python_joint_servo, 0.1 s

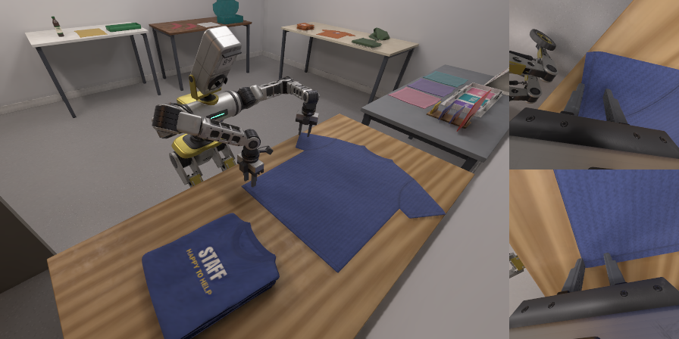R joints 126 18 -125 100 -57 66 -25, 419 -64 838, 0 0 -100, 100 -1 0, 36. L joints 139 92 -128 118 95 -100 -33, 324 406 836, 0 -1 -100, 87 50 0, 36. Torso joints 240. Base. Camera 972 -550 1540, -56 51 -65, 66 75 2
right.servo_j([2.206, 0.306, -2.185, 1.754, -0.990, 1.147, -0.436])
right.gripper.move(0.036)
left.servo_j([2.423, 1.600, -2.227, 2.064, 1.650, -1.751, -0.573])
left.gripper.move(0.036)
torso.move(0.240)
base.move(0.000, 0.000, 0.000)

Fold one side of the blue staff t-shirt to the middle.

right.servo_j([2.203, 0.298, -2.198, 1.759, -0.993, 1.128, -0.427])
left.servo_j([2.415, 1.605, -2.236, 2.068, 1.639, -1.737, -0.568])
